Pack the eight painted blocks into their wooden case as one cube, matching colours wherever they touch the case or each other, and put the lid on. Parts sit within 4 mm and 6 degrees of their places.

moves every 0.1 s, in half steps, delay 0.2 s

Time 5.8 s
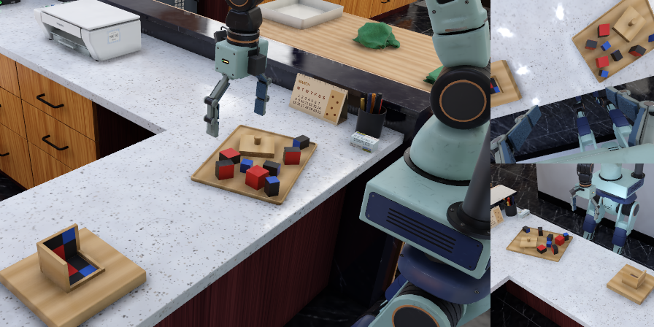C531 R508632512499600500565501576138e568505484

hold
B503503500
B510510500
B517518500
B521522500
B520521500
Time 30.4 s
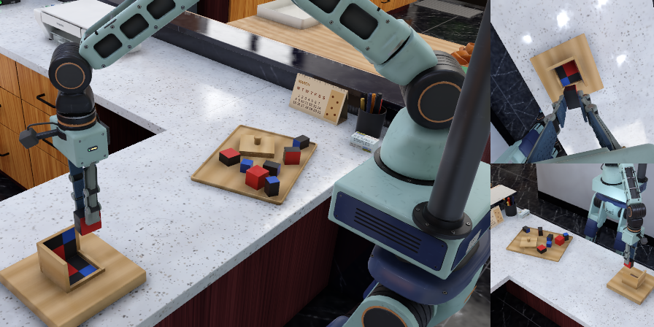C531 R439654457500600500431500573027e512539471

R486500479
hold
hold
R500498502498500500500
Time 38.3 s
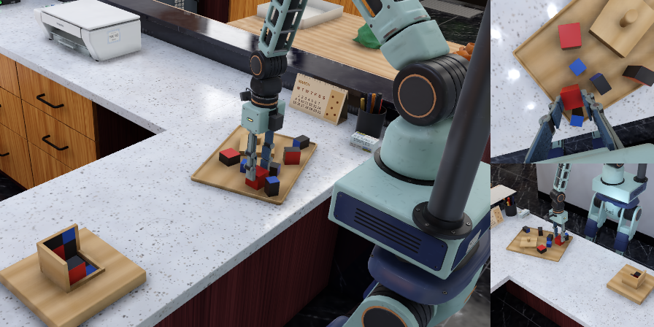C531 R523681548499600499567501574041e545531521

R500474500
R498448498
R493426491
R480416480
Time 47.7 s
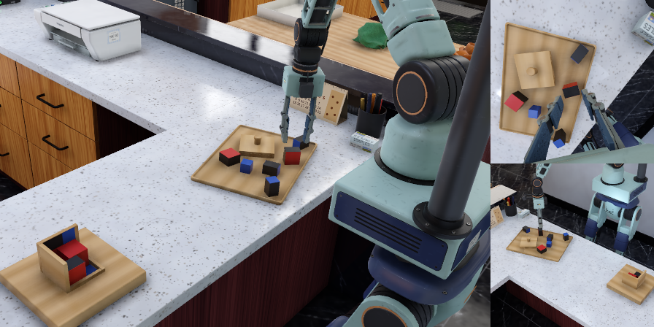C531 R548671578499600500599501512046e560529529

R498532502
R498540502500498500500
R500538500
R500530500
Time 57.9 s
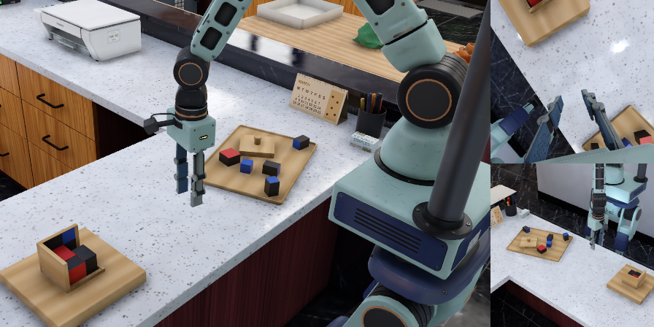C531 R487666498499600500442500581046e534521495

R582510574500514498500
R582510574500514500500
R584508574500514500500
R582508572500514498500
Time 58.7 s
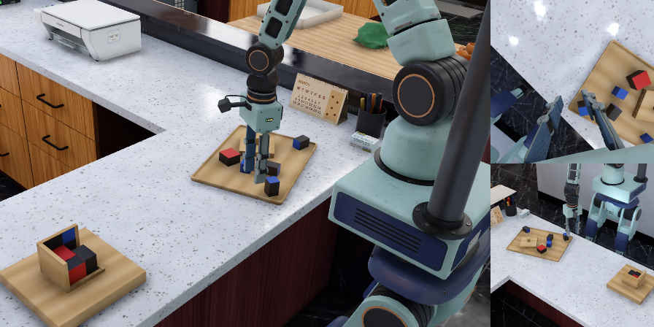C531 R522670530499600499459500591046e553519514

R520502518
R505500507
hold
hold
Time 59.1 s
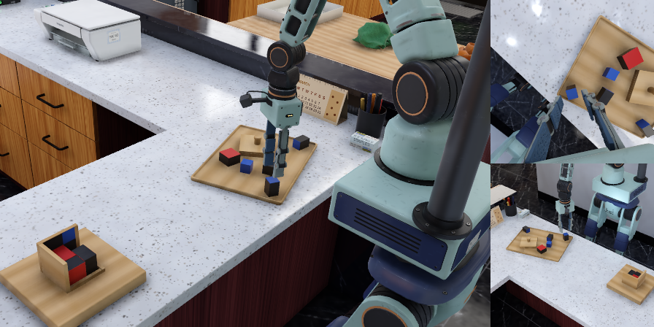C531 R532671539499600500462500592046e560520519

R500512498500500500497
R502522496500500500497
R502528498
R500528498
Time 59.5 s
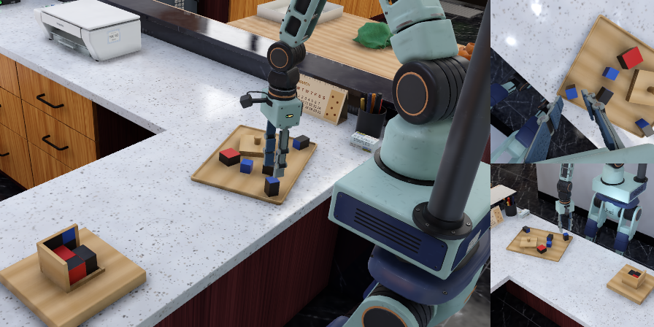C531 R532672539499600500462499592045e559520519

R500522500
R500516500
hold
hold
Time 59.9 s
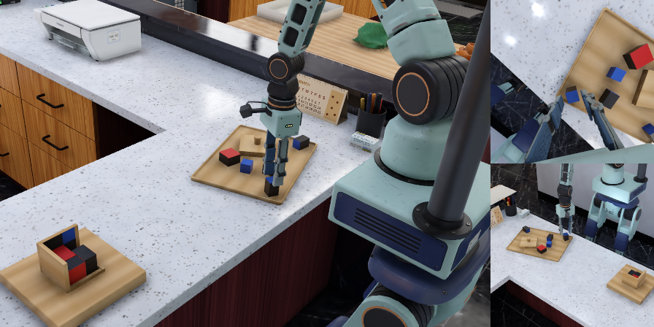C531 R533677539499600500462500592043e555524522

hold
R500500498500500500475
hold
hold
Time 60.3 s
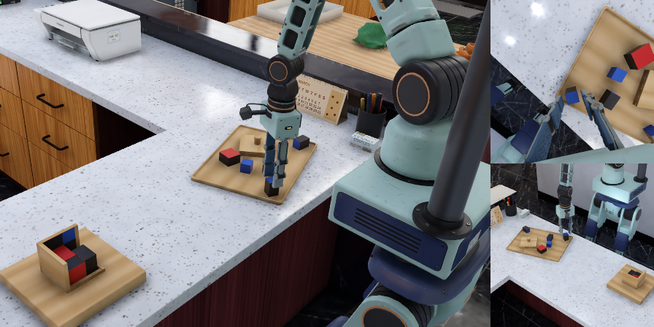C531 R532678539499600500462499592043e555525522

hold
hold
hold
R500496500
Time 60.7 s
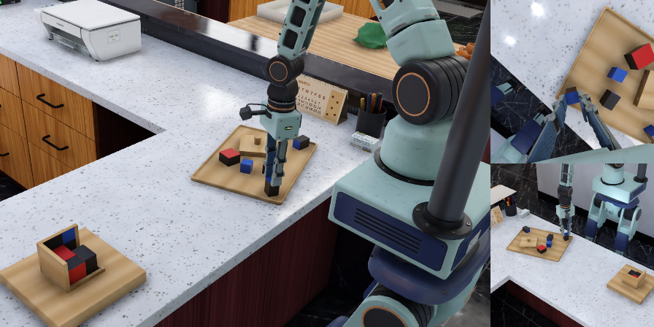C531 R532678539499600500462499592027e554525522

R500476500
R500452500
R493428493
R482416482
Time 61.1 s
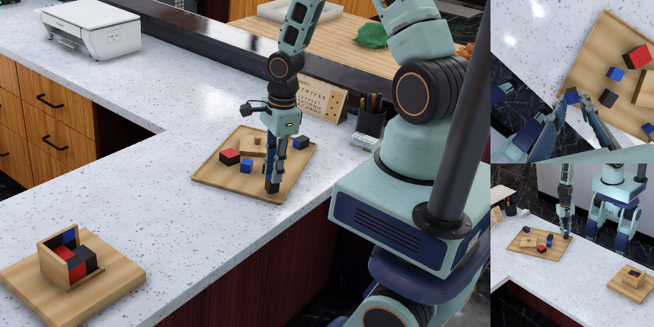C531 R532675538499600500462499592027e556523521

R461436460498506500500
R441460438498512500500
R429478425498520498500
R425484421500526500500
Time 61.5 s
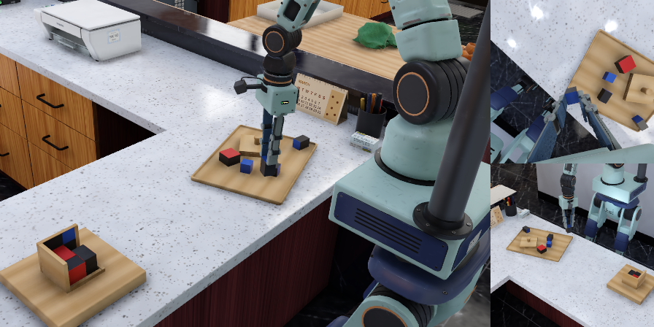C531 R527660532499600500465500594027e562513511

R425488423500530500500
R425488423500532502500
R427488423498532502500
R427486421498532500500
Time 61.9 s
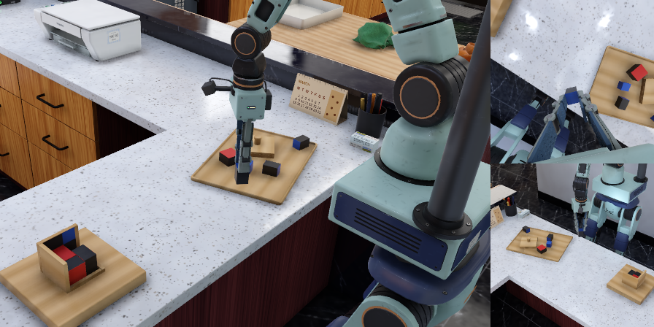C531 R510656515500600500484500599027e552511499

R427486421500532500500
R425488421500532502500
R427488423500532502500
R427490423500532500500
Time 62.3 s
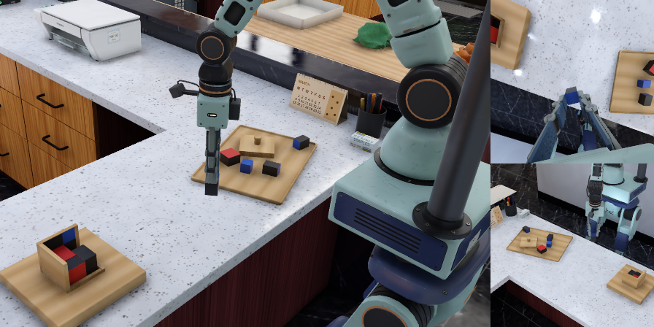C531 R494653497500600500509500600027e544511488

R423492421500532500500
R425494423500532502500
R427496423500532502500
R427498421500532502500
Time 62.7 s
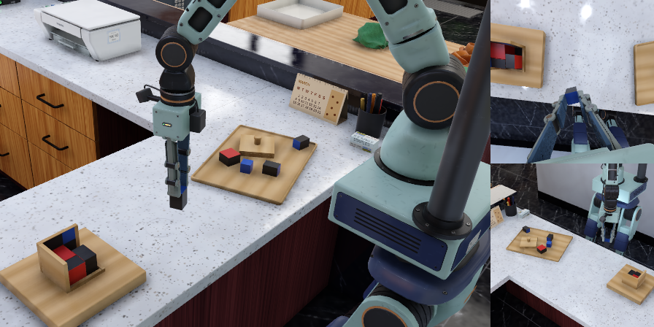C531 R478652480500600500532500595027e536514477

R427500421500530502500
R427500423500530502500
R427502423500526502500
R429502425500520502500
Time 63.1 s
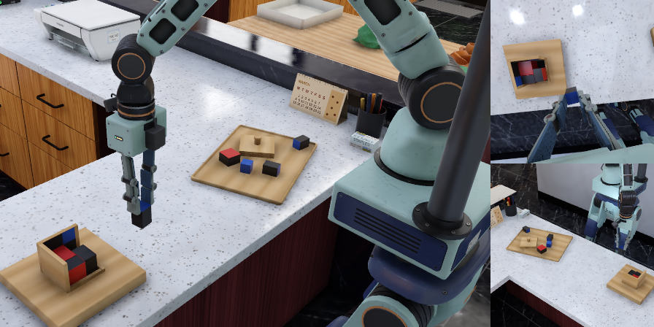C531 R462651463500600500554500584027e527520467

R445502441498512502500
R463502461
R482500482
R494500495500500500500
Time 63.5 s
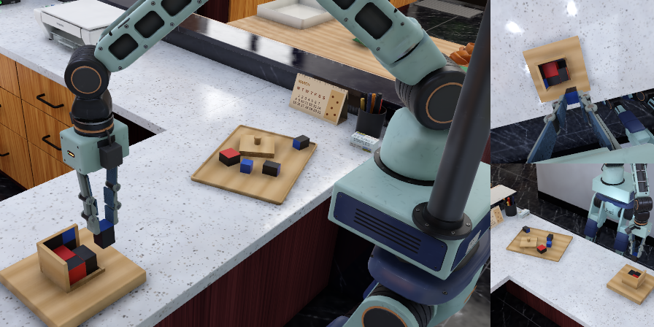C531 R449652448500600499565500576027e519529458

hold
hold
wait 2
R500516502
R500534504500500502500
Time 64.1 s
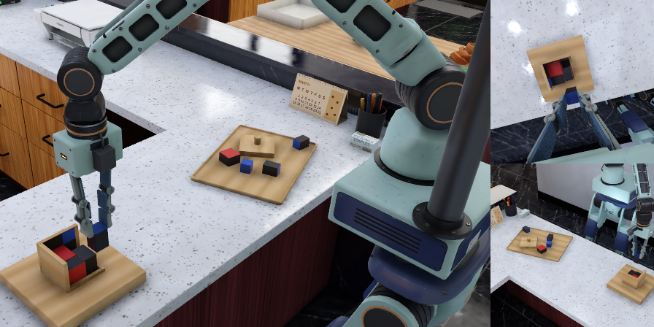C531 R447652447500600499565501576027e518531457

R498548504
R495552506
R491548507
R485538511
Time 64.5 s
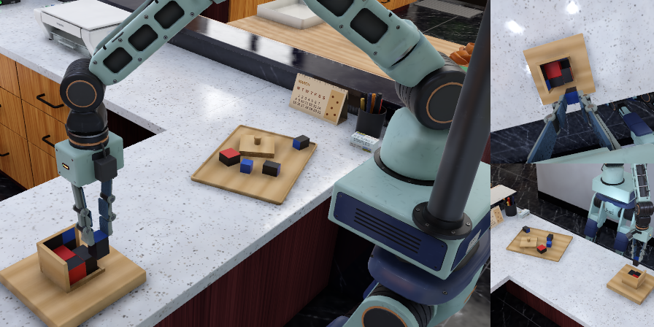C531 R447658448499600499565501576027e516534457

R481528514
R478522516
R479514514
R483510512
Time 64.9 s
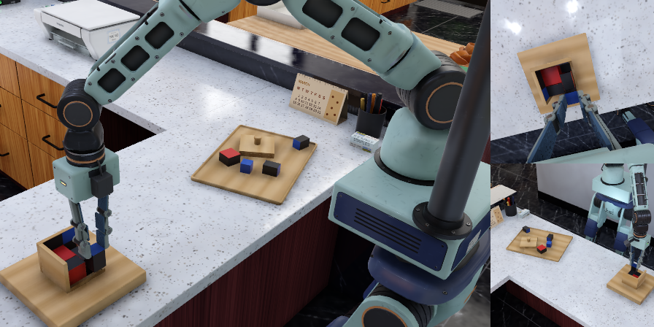C531 R444667450499600499565501576027e511541458

R487506507
R494506503
R498506500
R500508500
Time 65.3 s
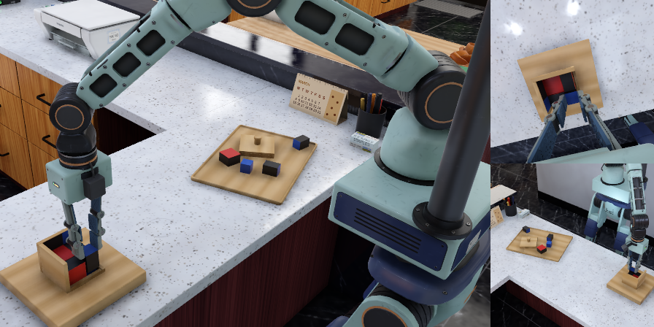C531 R440669453499600499565501576027e509545459

R500510500
R502510500
R502506500
hold
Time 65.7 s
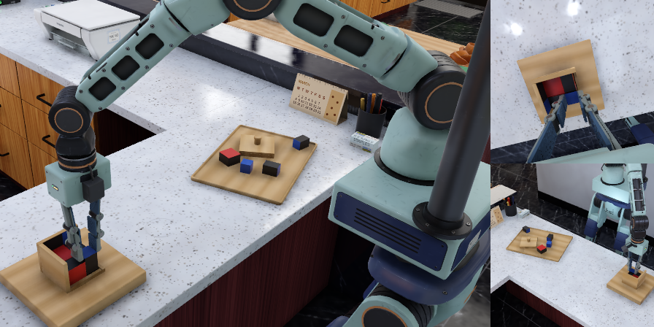C531 R440671453499600499565501576027e508546459

hold
R502502500500500500517
hold
hold
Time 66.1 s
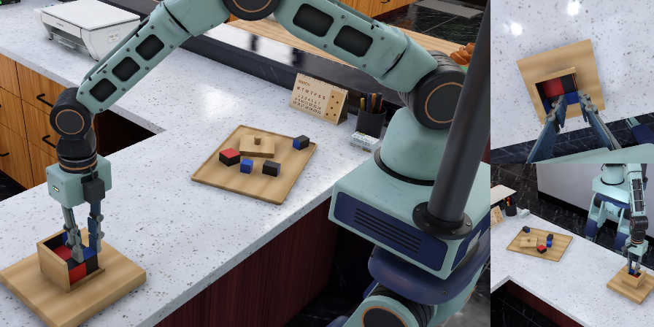C531 R440671453499600499565502576027e508546459

hold
R498502498
hold
hold
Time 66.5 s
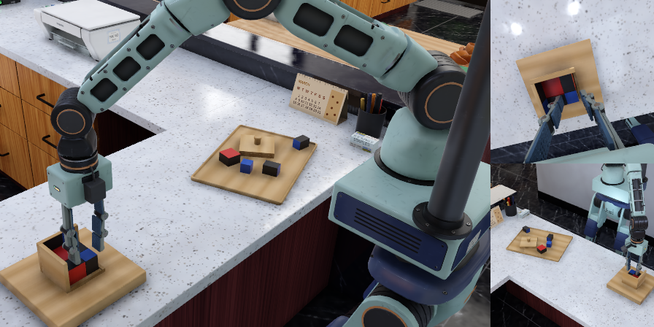C531 R440672453499600499565502576043e508546460

hold
R500478500
R502454502
R509442513
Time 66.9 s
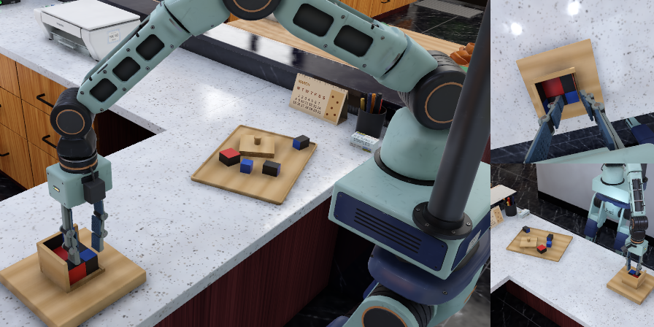C531 R440671453499600499565502576043e508546460

R522452528500498498500
R541474554500494498500
R557496576500492500500
R567506584500486500500
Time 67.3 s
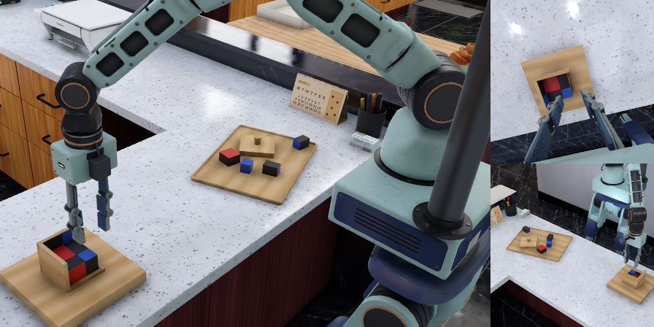C531 R443661457499600499564501577044e513538461

R569506585500480500500
R567506584500476498500
R568506587500474498500
R567506584500472498500
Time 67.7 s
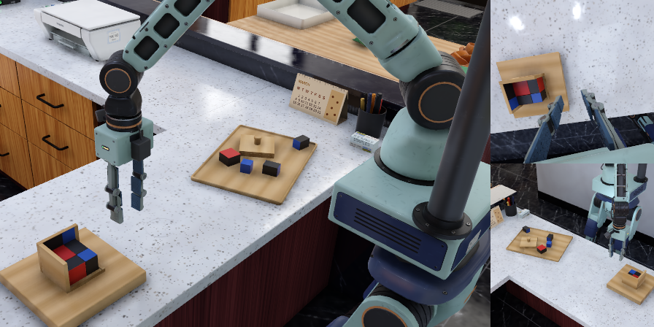C531 R458662475498600499554502584044e519530472

R568506587500472500500
R568506589500472500500
R568506587502472498500
R569506585502472498500
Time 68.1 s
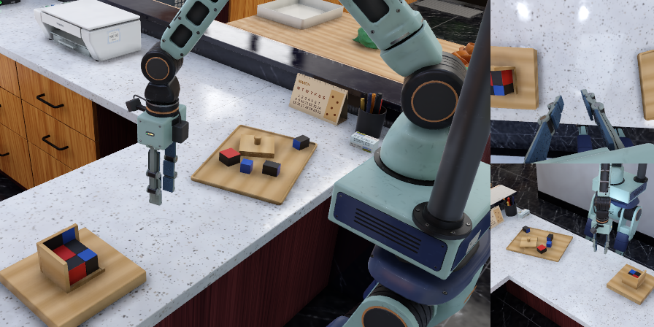C531 R473663494498600499535502594044e526524485

R569508585500472500500
R569506585500472500500
R568506587500472498500
R567506584500472498500
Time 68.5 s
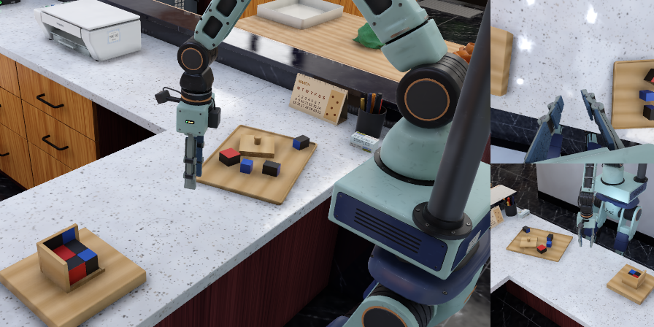C531 R487664513498600499514501599044e534522497

R569508585500472498500
R568506587502472500500
R566506586502472500500
R568506587500472500500
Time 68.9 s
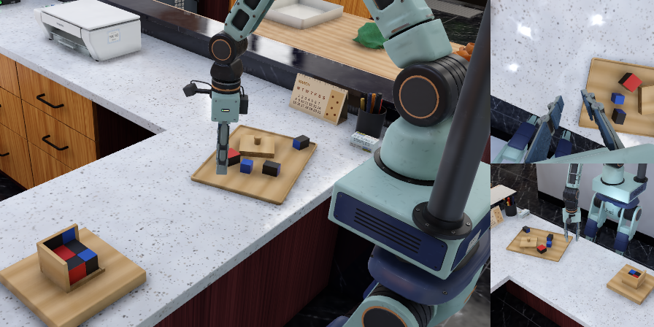C531 R502666532499600499492501600044e544522510

R570506587500472500500
R570508587502472498500
R567506584502472498500
R569506585500472500500
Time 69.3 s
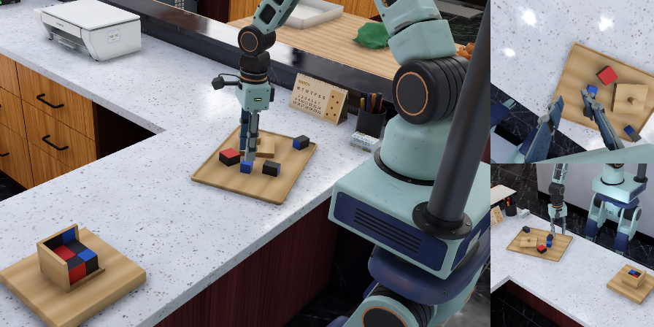C531 R517667551499600500471500596044e557524522

R569506585500472500500
R569506585502472500500
R566506586502472500500
R568508587500474498500
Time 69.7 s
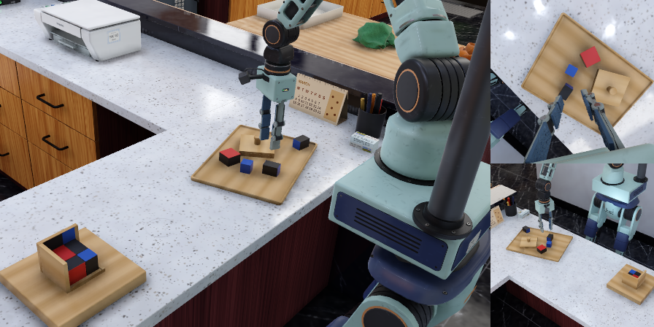C531 R532668570499600500451500587044e569528532

R568508587500478498500
R567506584502484500500
R563506578502488500500
R552504563
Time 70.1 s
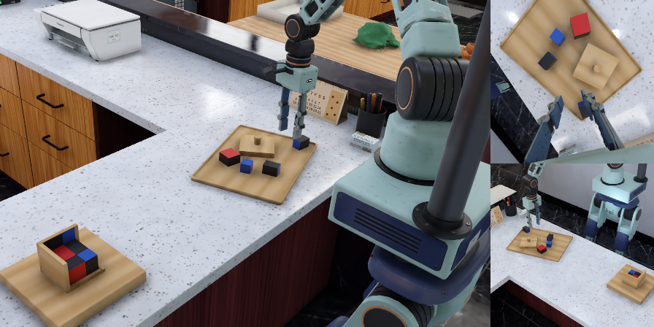C531 R547670589500600500436500577044e582536540

R534504541502498500500
R516502522
hold
hold
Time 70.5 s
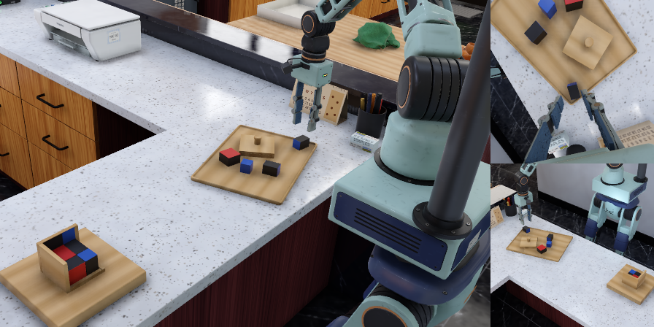C531 R557671601499600500433499574044e590542544

hold
R498520500500498500500
R496542502
R496552502500498500500
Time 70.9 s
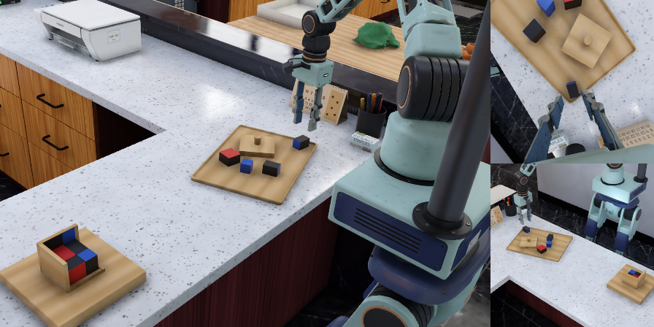C531 R557671601499600501433499574044e590542544

R498548502
R498538500
R498524500500500500500
R500512500
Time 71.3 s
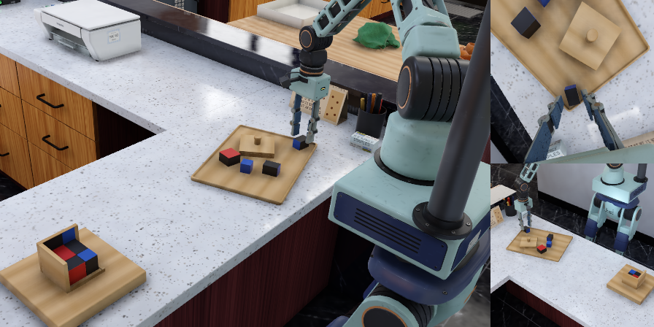C531 R556682602499600501432499573044e588549548

hold
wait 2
R500500500500500500474
hold
hold
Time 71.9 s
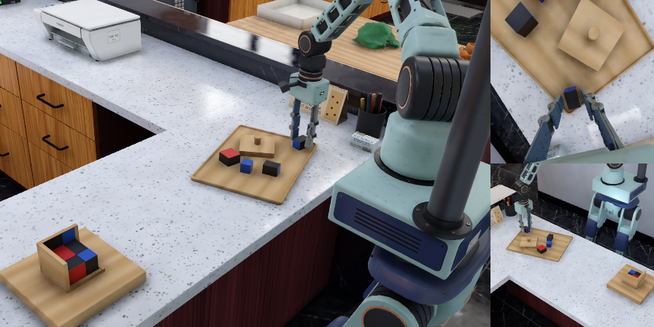C531 R556684602499600501432499573044e588551549

hold
hold
hold
R500486500
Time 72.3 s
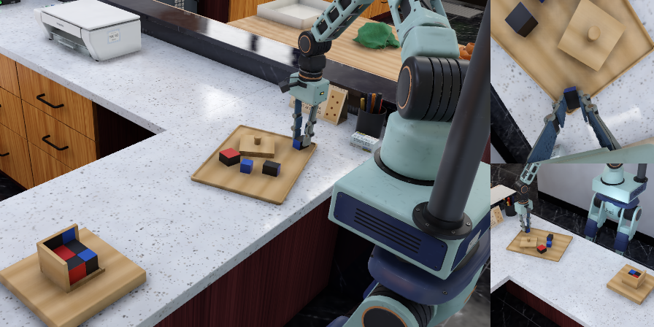C531 R556684602499600501432499573027e588551549

R500464500
R496438496
R491418487
R475424470
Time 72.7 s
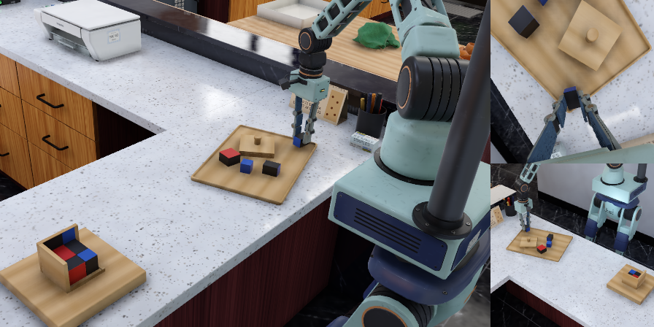C531 R556681602499600501432499573027e588549548

R455450444
R438476426
R435486420498498500500
R435490416
